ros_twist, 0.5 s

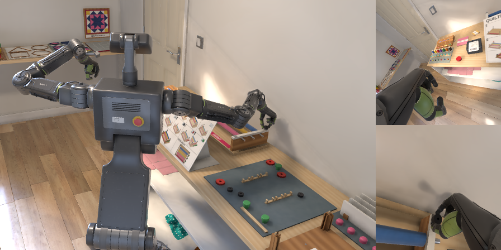R 475 -700 928, -1 0 -100, 28 -96 0, 12, tips 14 27 125, 17 64 125, 7 45 69, -10 42 62, -21 40 56. L 400 267 1168, 0 -1 -100, -96 27 0, 16, tips 17 -26 107, 17 -69 108, 6 -44 74, -10 -40 66, -22 -39 60. Base. Camera -1476 -281 1857, 90 1 -44, 4 -100 6

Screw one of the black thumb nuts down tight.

right_twist: {linear: {x: 0.000, y: 0.000, z: 0.000}, angular: {x: 0.00, y: 0.00, z: 0.00}}
right_gripper: {position: 0.017}
right_thumb: {thumb_x: -0.021, thumb_y: -0.020, thumb_z: 0.004}
right_index: {index_x: 0.013, index_y: 0.018, index_z: 0.004}
right_middle: {middle_x: 0.000, middle_y: 0.000, middle_z: 0.000}
right_ring: {ring_x: 0.000, ring_y: 0.000, ring_z: 0.000}
right_little: {little_x: 0.000, little_y: 0.000, little_z: 0.000}
left_twist: {linear: {x: 0.000, y: -0.001, z: 0.000}, angular: {x: 0.00, y: 0.00, z: 0.00}}
left_gripper: {position: 0.016}
left_thumb: {thumb_x: 0.000, thumb_y: 0.000, thumb_z: 0.000}
left_index: {index_x: 0.000, index_y: 0.000, index_z: 0.000}
left_middle: {middle_x: 0.000, middle_y: 0.000, middle_z: 0.000}
left_ring: {ring_x: 0.000, ring_y: 0.000, ring_z: 0.000}
left_little: {little_x: 0.000, little_y: 0.000, little_z: 0.000}
cmd_vel: {linear: {x: 0.000, y: 0.000}, angular: {z: 0.000}}
